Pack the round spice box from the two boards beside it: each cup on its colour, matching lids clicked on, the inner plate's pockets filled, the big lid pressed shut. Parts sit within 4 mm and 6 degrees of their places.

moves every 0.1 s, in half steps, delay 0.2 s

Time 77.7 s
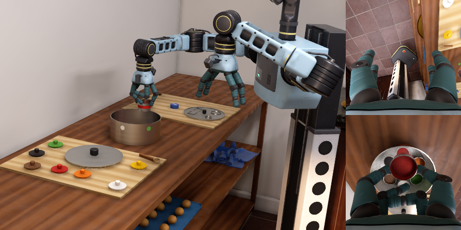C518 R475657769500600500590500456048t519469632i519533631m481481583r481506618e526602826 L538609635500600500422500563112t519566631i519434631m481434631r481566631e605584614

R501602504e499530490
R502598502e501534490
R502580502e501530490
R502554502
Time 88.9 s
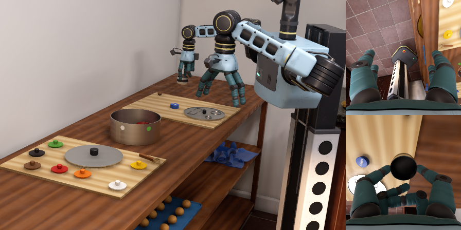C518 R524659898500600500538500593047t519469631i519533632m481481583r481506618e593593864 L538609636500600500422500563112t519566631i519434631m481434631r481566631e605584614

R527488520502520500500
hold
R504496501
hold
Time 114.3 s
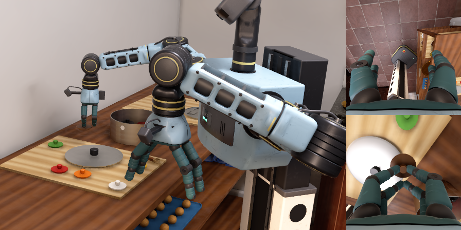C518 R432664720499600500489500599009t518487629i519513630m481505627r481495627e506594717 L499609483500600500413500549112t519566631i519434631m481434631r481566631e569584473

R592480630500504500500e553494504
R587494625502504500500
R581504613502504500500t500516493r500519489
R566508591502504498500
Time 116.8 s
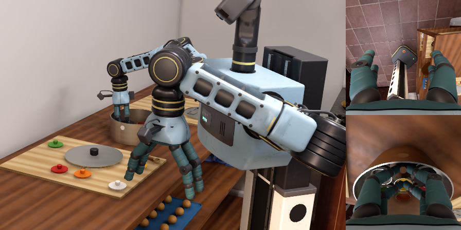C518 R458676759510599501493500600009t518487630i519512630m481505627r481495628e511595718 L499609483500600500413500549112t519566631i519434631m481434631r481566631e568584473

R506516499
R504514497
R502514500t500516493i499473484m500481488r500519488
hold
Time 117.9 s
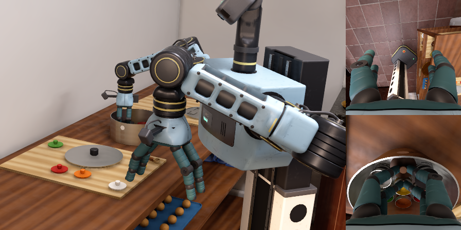C518 R458678759499600501494499600009t518487629i519513629m481505628r481495628e517594718 L499610483500600500413500549112t519566631i519434631m481434631r481566631e568584473

R502476500t500492500i500507500m500510501r500489501
R502452498500500500500t500490501i500508501m500512502r500488502
R499426490t500494501i500505501m500511502r500489502
R495412480t500498501i500503501m500508502r500493502
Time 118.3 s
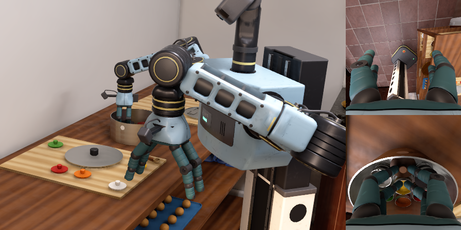C518 R458677759500600500493500600018t518483629i519517630m481510628r481490628e517594718 L499609483500600500413500549112t519566631i519434631m481434631r481566631e568584473

R486424458r500495502
R476444433m500503501r500497501
R462470403500502500500e510490499
R452486380e498498500
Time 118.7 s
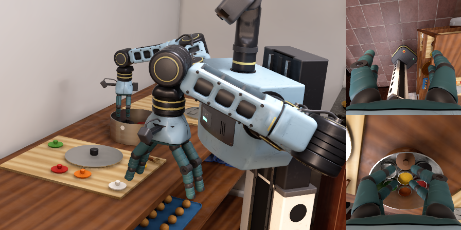C518 R457664756500600501493499600029t518477631i519522631m481521630r481479630e521590718 L499609483500600500413500549112t519566631i519434631m481434631r481566631e568584473

R446500362498502500500
R445510356498502500500
R444520355
R445528356498504500500
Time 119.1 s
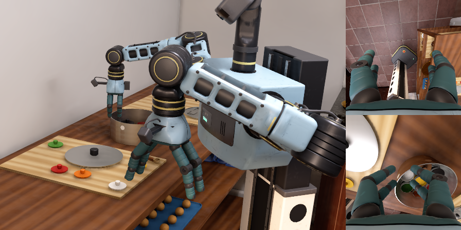C518 R450660738500600501494499600029t518477631i519523631m481522631r481477631e522588718 L499609483500600500413500549112t519566631i519434631m481434631r481566631e568584473

R444532355
R445532356
R445532356498502500500
R445532356
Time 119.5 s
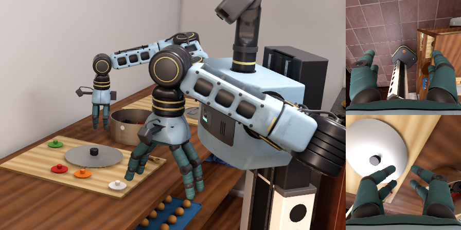C518 R440665713500600501496499600029t518477631i519523631m481522631r481477631e513590718 L499609483500600500413500549112t519566631i519434631m481434631r481566631e568584473

R445532356498502500500
R447532358
R450530366498502502500
R454528379498502502500
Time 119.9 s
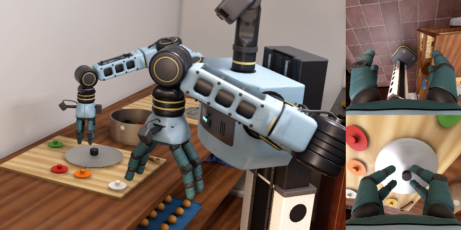C518 R430670689501600501497499600029t518477631i519523631m481522631r481477631e498595715 L499609483500600500413500549112t519566631i519434631m481434631r481566631e569584473

R464522404
R473514429
R486508460500502502500
hold
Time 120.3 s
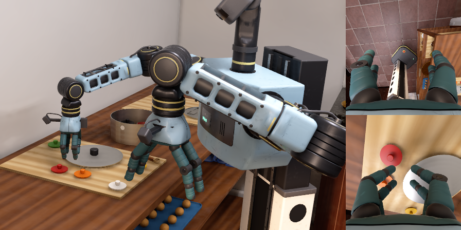C518 R421675667501600500498500600029t518477631i519523631m481522631r481477631e484602708 L499609483500600500413500549112t519566631i519434631m481434631r481566631e569584473

hold
hold
hold
R500512498
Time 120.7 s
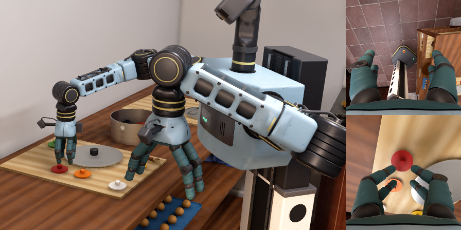C518 R419677662500600500499500600029t518477631i519523631m481522631r481477631e480604705 L499609483500600500413500549112t519566631i519434631m481434631r481566631e569584473

R497526496498500500500
R497534496
R500532498
R502520500
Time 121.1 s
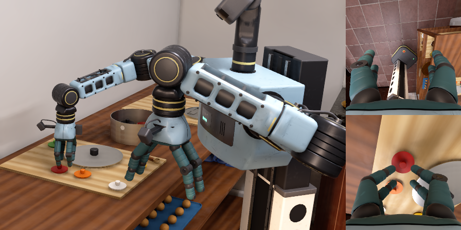C518 R419679662500600500499500600029t518477631i519523631m481522631r481477631e480604705 L499609483500600500413500549112t519566631i519434631m481434631r481566631e569584473

R502510500
hold
hold
hold
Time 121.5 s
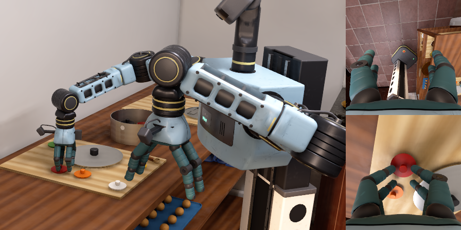C518 R419683662500600500499500600029t518477631i519523631m481522631r481477631e479606704 L499609483500600500413500549112t519566631i519434631m481434631r481566631e569584473

Rt500505500i500495500m500495500r500506500
Rt500511500i500489500m500489500r500511500
Rt500503500i500497500m500497500r500503500
Rt500508497i500486495m500486495r500514495
Rt500501499i500498499m500498499r500503499
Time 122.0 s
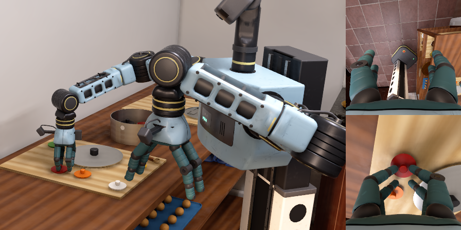C518 R419683662500600500499500600016t518484631i519517631m481516631r481484631e479606704 L499609483500600500413500549112t519566631i519434631m481434631r481566631e569584473

Rt500510497i500486495m500486495r500514495
Rt500517493i500476488m500479489r500521489
Rt500521490i500469483m500473484r500526484
Ri500470482m500478486r500522486
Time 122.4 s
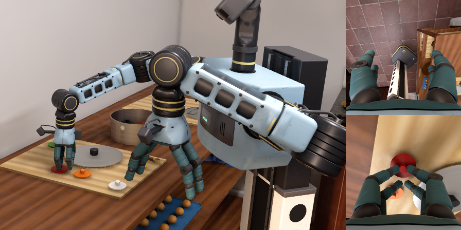C518 R419683662500600500499500600010t518486630i519513630m481507628r481493628e479606704 L499609483500600500413500549112t519566631i519434631m481434631r481566631e569584473

hold
R502494502i500471483m500479487
R507478509500504500500r500521487
R513458522500510500500
R528448551500524500500
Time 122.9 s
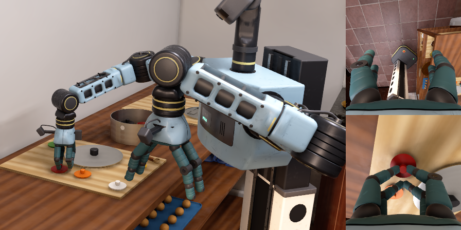C518 R419683662500600500499500600009t518487629i519512630m481505627r481495627e479606704 L499609483500600500413500549112t519566631i519434631m481434631r481566631e569584473

R544448580500540500500
R558452609500554500500t501519491i500472484m500480488
R567454626500562500500e598454548
R572458633500566498500e605458539
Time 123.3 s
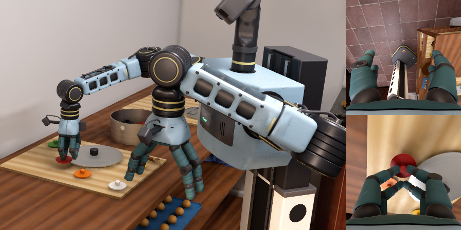C518 R422676669500600500511500599009t518487629i519512630m481505627r481495627e486601709 L499609483500600500413500549112t519566631i519434631m481434631r481566631e569584473

R575460637500568498500
R575462637500570498500t500518491r500520488
R575460639500570498500
R575460637500568498500
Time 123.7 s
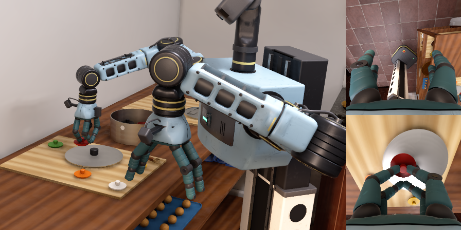C518 R434668690499600499547501588009t519487629i519512630m481505627r481495627e504593716 L499609483500600500413500549112t519566631i519434631m481434631r481566631e569584473

R575462639502568498500e583476500
R575466639502568498500e576486497
R575472639502570498500e562490495
R575484639500570500500
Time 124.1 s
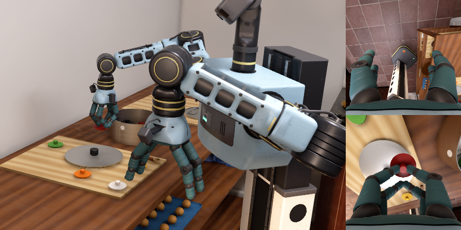C518 R446662714500600499578501563009t519487629i519512630m481505627r481495627e520587718 L499609483500600500413500549112t519566631i519434631m481434631r481566631e569584473

R575494641502570500500
R577502640502570500500
R577506638502570498500
R572510631502566500500
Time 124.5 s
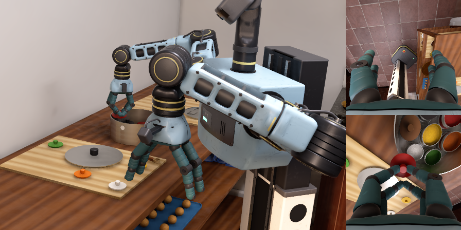C518 R458658738500600499597501526009t519487629i519512630m481505627r481495627e530586717 L499609483500600500413500549112t519566631i519434631m481434631r481566631e568584473

R566510622502560500500
R553508597502548500500
R539506571502536500500
R522502541
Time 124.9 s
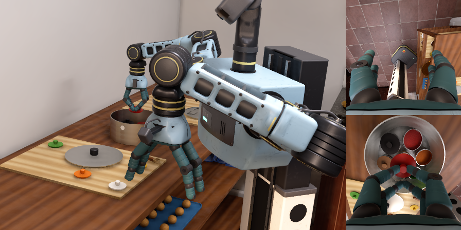C518 R471660761499600499599500486009t519487629i519512630m481505627r481495627e531587717 L499609483500600500413500549112t519566631i519434631m481434631r481566631e568584473

hold
hold
Rt499518492i501472484
R502498498502500500500i501472484
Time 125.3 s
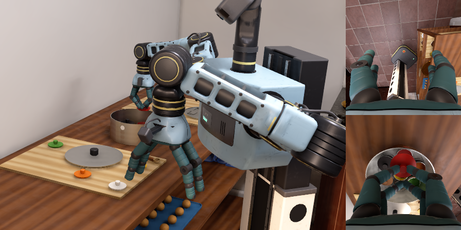C518 R476661770499600499596500471009t519487629i519512630m481505627r481495627e528589717 L499609483500600500413500549112t519566631i519434631m481434631r481566631e568584473

Ri501472484
Ri501472484m500481488
Ri501473485
R502506500496500501500i501473485m500481489r500519489
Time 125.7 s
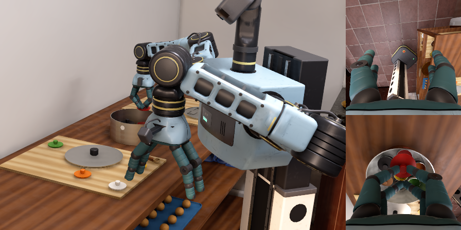C518 R476661770500600500596500471009t518487630i519512630m481505627r481495627e529589717 L499609483500600500413500549112t519566631i519434631m481434631r481566631e568584473

R502520498490500501500t500517492i501473485
R504538497482500505500i501473485
R504556501479500505500i501473485
R502560502483500507500i501473485m500482489
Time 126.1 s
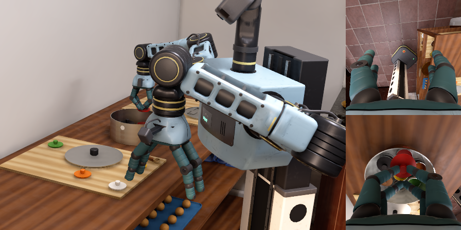C518 R476663770499600496596500471009t518487630i519513630m481505627r481495627e528590718 L499609483500600500413500549112t519566631i519434631m481434631r481566631e568584473

R502552502490500503500i501473485
R502538500i501474485r500518489
R502526500i501474485
R502516502i501474485
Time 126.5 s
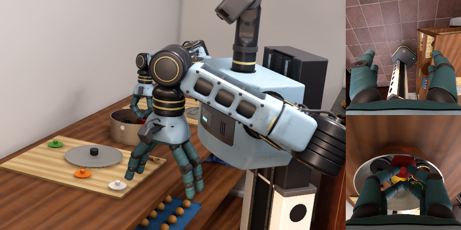C518 R476673770496599487596500471009t518487630i519513630m481505627r481495627e523596718 L499609484500600500413500549112t519566631i519434631m481434631r481566631e568584473

R503510504i501474485
R505506503506500499500i501474485
R504504501512500496500i501474485
R502506498518500495500i501473485
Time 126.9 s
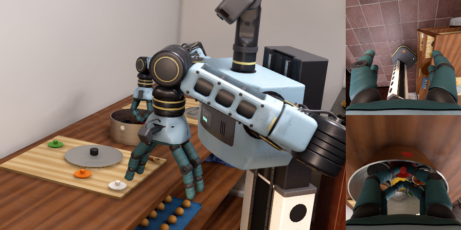C518 R476676770496599487596500471009t518487629i519513630m481505627r481495627e521598718 L499609483500600500413500549112t519566631i519434631m481434631r481566631e568584473

R499508494521500495500
R499512494518500495500
R501516494
R501516496
